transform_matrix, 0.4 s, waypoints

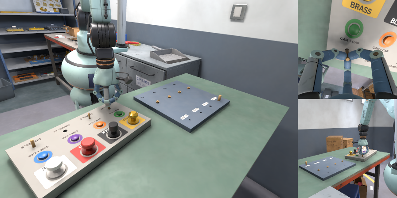R 385 -101 53, 1 -1 -100, 5 -100 1, 5, tips 0 -10 131, 9 5 132, -8 6 132. Base. Camera 922 -316 383, -70 53 -47, 59 81 4
matrix: 0.999 0.047 0.009 0.385 0.047 -0.999 -0.008 -0.101 0.009 0.008 -1.000 0.053; gripper: 0.005; thumb: 0.000 -0.010 0.131; index: 0.009 0.005 0.132; middle: -0.008 0.006 0.132
base: 0.000 0.000 0.000

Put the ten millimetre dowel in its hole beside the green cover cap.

matrix: 0.999 0.035 0.003 0.385 0.035 -0.999 0.002 -0.101 0.003 -0.002 -1.000 0.028; gripper: 0.018; thumb: 0.000 0.010 0.114; index: -0.017 -0.010 0.101; middle: 0.018 -0.010 0.102
base: -0.001 0.000 0.000
